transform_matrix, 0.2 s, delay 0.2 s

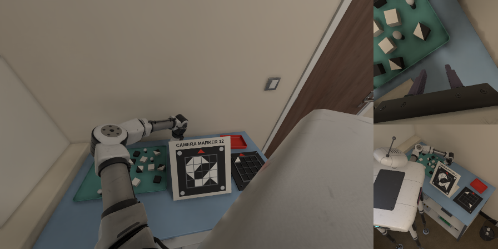R 718 -352 70, 20 15 -97, 60 -80 0, 47. Base. Head -40 37. Camera 236 -57 677, 61 -52 -60, -65 -76 0
matrix: 0.777 0.597 0.200 0.718 0.578 -0.803 0.150 -0.352 0.250 -0.001 -0.968 0.070; gripper: 0.047
base: 0.000 0.000 0.000
head: -0.706 0.645

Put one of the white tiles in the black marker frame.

matrix: 0.811 0.556 0.182 0.772 0.543 -0.831 0.119 -0.241 0.217 0.002 -0.976 0.068
